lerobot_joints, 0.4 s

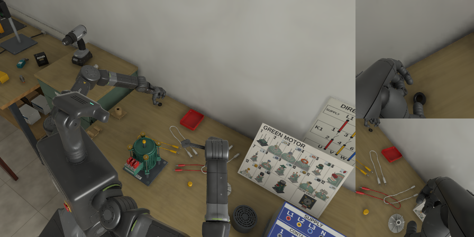R joints 136 69 -104 114 107 -71 13, 418 -252 352, 0 0 -100, 82 57 0, 21, tips 16 22 107, 17 71 107, 7 44 74, -10 40 66, -21 39 59. L joints 95 45 -122 66 83 -26 52, 653 356 29, 6 -21 -98, -97 -25 0, 22, tips 17 -22 106, 17 -73 108, 6 -43 74, -10 -40 66, -22 -39 60. Torso joints 263. Base. Camera -84 -583 1225, 46 48 -75, 76 -65 5
{"right_j1.pos": 136.3, "right_j2.pos": 69.0, "right_j3.pos": -103.9, "right_j4.pos": 114.3, "right_j5.pos": 106.8, "right_j6.pos": -71.0, "right_j7.pos": 12.7, "right_grip.pos": 22, "right_thumb_x.pos": 16.2, "right_thumb_y.pos": 21.9, "right_thumb_z.pos": 106.6, "right_index_x.pos": 16.9, "right_index_y.pos": 71.2, "right_index_z.pos": 107.2, "right_middle_x.pos": 6.7, "right_middle_y.pos": 43.8, "right_middle_z.pos": 73.8, "right_ring_x.pos": -9.6, "right_ring_y.pos": 40.2, "right_ring_z.pos": 65.8, "right_little_x.pos": -21.4, "right_little_y.pos": 38.6, "right_little_z.pos": 59.1, "left_j1.pos": 94.8, "left_j2.pos": 45.1, "left_j3.pos": -122.2, "left_j4.pos": 65.6, "left_j5.pos": 83.2, "left_j6.pos": -25.6, "left_j7.pos": 52.1, "left_grip.pos": 22, "left_thumb_x.pos": 16.7, "left_thumb_y.pos": -21.5, "left_thumb_z.pos": 106.4, "left_index_x.pos": 16.6, "left_index_y.pos": -72.9, "left_index_z.pos": 107.7, "left_middle_x.pos": 6.3, "left_middle_y.pos": -43.3, "left_middle_z.pos": 74.0, "left_ring_x.pos": -9.6, "left_ring_y.pos": -39.9, "left_ring_z.pos": 65.8, "left_little_x.pos": -21.5, "left_little_y.pos": -38.8, "left_little_z.pos": 59.7, "t1.pos": 263.0, "forward.pos": 0.0, "left.pos": 0.0, "turn_left.pos": 0.0}

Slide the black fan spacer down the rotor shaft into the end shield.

{"right_j1.pos": 136.3, "right_j2.pos": 69.0, "right_j3.pos": -103.9, "right_j4.pos": 114.4, "right_j5.pos": 106.8, "right_j6.pos": -71.0, "right_j7.pos": 12.7, "right_grip.pos": 22, "right_thumb_x.pos": 16.0, "right_thumb_y.pos": 21.7, "right_thumb_z.pos": 106.2, "right_index_x.pos": 16.7, "right_index_y.pos": 72.0, "right_index_z.pos": 107.3, "right_middle_x.pos": 6.7, "right_middle_y.pos": 43.8, "right_middle_z.pos": 73.9, "right_ring_x.pos": -9.7, "right_ring_y.pos": 40.2, "right_ring_z.pos": 65.8, "right_little_x.pos": -21.2, "right_little_y.pos": 38.6, "right_little_z.pos": 59.2, "left_j1.pos": 90.5, "left_j2.pos": 43.7, "left_j3.pos": -121.4, "left_j4.pos": 62.3, "left_j5.pos": 82.8, "left_j6.pos": -22.7, "left_j7.pos": 51.9, "left_grip.pos": 22, "left_thumb_x.pos": 16.8, "left_thumb_y.pos": -21.8, "left_thumb_z.pos": 106.3, "left_index_x.pos": 16.4, "left_index_y.pos": -72.4, "left_index_z.pos": 107.4, "left_middle_x.pos": 6.3, "left_middle_y.pos": -43.7, "left_middle_z.pos": 73.4, "left_ring_x.pos": -9.7, "left_ring_y.pos": -39.8, "left_ring_z.pos": 65.8, "left_little_x.pos": -21.4, "left_little_y.pos": -38.8, "left_little_z.pos": 59.7, "t1.pos": 263.0, "forward.pos": -0.2, "left.pos": 0.0, "turn_left.pos": 0.0}
